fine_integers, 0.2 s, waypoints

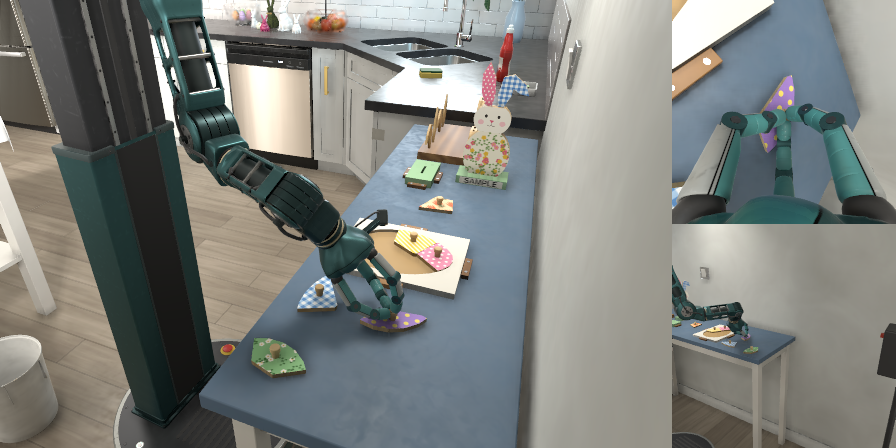R 549 -99 32, 68 -2 -73, 34 -87 34, 2, tips 0 -6 148, 10 6 152, -9 5 150. Base. Camera 723 -670 536, -37 78 -51, 90 43 1
54918,-9930,3174,26657,6803,10420,188,0,-640,14802,980,566,15158,-866,500,15011,0,0,0

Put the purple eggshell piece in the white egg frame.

54286,-8809,5364,26707,6600,10425,2153,0,860,13902,-2020,-1134,12658,1633,-900,12911,42,0,-5
